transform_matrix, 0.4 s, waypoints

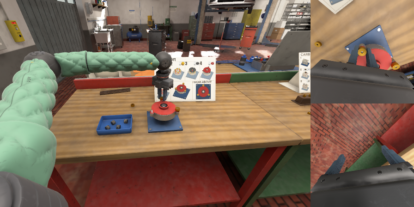R 661 -560 223, 0 0 -100, 0 100 0, 110. L 746 361 108, 0 0 -100, -17 -99 0, 24. Head 31 32. Camera 139 43 504, 72 43 -54, 51 -86 -1
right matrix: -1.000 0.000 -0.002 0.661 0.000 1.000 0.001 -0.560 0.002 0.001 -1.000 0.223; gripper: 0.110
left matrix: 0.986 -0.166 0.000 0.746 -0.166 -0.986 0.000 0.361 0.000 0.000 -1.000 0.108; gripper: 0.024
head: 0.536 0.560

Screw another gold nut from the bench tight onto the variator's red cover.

left matrix: 0.497 -0.868 0.000 0.745 -0.868 -0.497 -0.001 0.362 0.001 0.001 -1.000 0.108; gripper: 0.000
head: 0.535 0.560
